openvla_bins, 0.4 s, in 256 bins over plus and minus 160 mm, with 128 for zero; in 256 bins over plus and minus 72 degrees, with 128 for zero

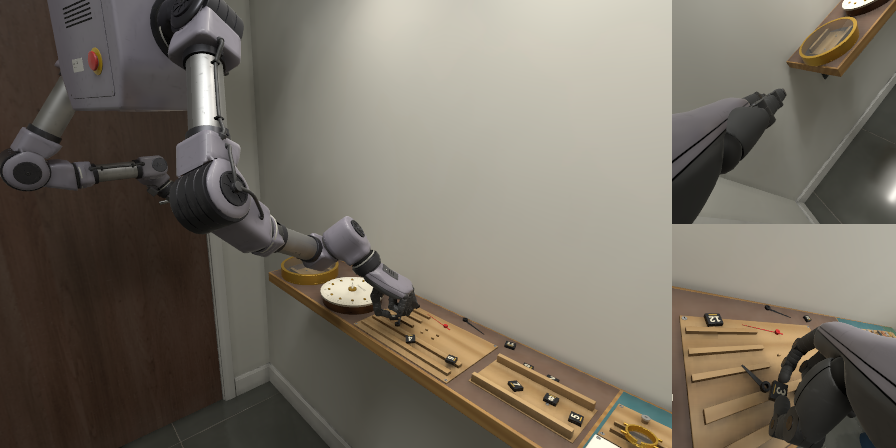R 133 213 834, 4 96 26, 99 0 -15, 7, tips 15 30 109, 22 58 110, 5 45 63, -12 43 56, -28 40 51. L -482 18 1236, 0 96 28, -95 9 -31, 29, tips 56 -104 75, 30 -143 96, 5 -153 102, -20 -145 97, -44 -123 85. Base. Camera 466, 0 -96 -28

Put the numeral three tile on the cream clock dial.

115 121 151 129 69 111 0 128 128 128 128 128 128 128 128 128 128 128 128 128 128 128 128 128 128 128 128 128 77 128 128 128 128 128 128 128 128 128 128 128 128 128 128 128 128 128 128
